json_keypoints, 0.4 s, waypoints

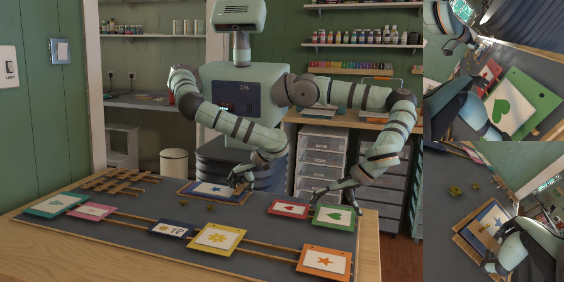R 306 95 810, -1 -5 -100, 1 -100 5, 11, tips 15 23 90, 15 55 91, 5 38 54. L 349 398 816, 8 -2 -100, -2 100 -3, 81, tips 13 25 94, 18 -104 95, 3 -105 96. Base. Camera 1405 454 1267, -89 -38 -24, -39 92 2
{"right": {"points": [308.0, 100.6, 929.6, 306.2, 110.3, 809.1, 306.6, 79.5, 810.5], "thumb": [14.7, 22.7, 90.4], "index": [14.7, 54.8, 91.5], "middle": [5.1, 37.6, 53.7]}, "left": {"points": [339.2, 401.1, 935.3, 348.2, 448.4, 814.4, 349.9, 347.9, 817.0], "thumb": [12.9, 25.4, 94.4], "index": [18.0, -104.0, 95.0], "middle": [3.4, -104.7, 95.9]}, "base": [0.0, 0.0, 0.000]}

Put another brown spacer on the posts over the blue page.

{"right": {"points": [308.2, 99.6, 918.6, 306.6, 104.0, 798.2, 306.9, 84.1, 799.2], "thumb": [14.3, 24.7, 89.3], "index": [15.0, 50.7, 90.3], "middle": [5.1, 37.1, 54.1]}, "left": {"points": [339.2, 401.1, 935.3, 348.2, 448.5, 814.4, 349.9, 347.9, 817.0], "thumb": [12.8, 25.5, 94.3], "middle": [3.4, -104.9, 95.8]}, "base": [0.0, -0.2, 0.000]}
